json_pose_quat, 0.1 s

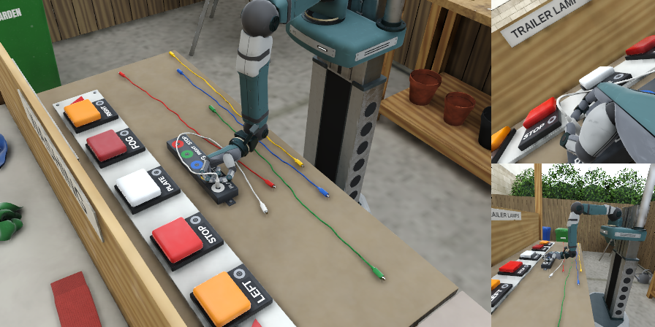R 609 198 56, 56 78 -27, 82 -58 3, 1, tips 19 35 106, 18 57 107, 6 45 62. Base. Camera 1110 1033 1005, -43 -60 -67, -81 59 0
{"arm": {"position": [0.609, 0.198, 0.056], "rotation": [0.266, -0.705, -0.374, -0.541], "gripper": 0.001, "thumb": [0.019, 0.035, 0.106], "index": [0.018, 0.057, 0.107], "middle": [0.006, 0.045, 0.062]}, "base": [0.000, 0.000, 0.000]}

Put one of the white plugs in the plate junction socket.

{"arm": {"position": [0.607, 0.196, 0.054], "rotation": [0.266, -0.705, -0.374, -0.540], "gripper": 0.000, "thumb": [0.020, 0.052, 0.097], "index": [0.023, 0.040, 0.095], "middle": [0.006, 0.045, 0.063]}}
